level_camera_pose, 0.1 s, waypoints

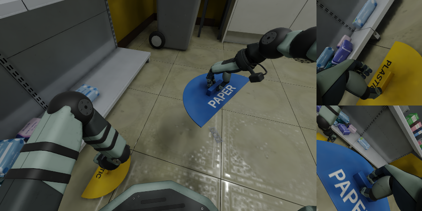R 204 326 384, 0 100 0, -81 1 59, 11, tips 13 25 104, 17 50 106, 4 48 105, -10 45 102. L -255 694 245, 0 100 -1, 88 0 -47, 44, tips 13 -11 104, 17 -67 105, 4 -68 106, -11 -68 102. Base. Head -6 48. Camera 784, 0 74 67, 100 0 0
R551581346500600500419501559011t500500500i500500500m500500500r500500500 L436673311500600499588500453044t500500500i500500500m500500500r500500500 B500500500 E500500

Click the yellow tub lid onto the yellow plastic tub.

R546571352500600500422500563000t499513496i499492497m500496498r500497499 E495500
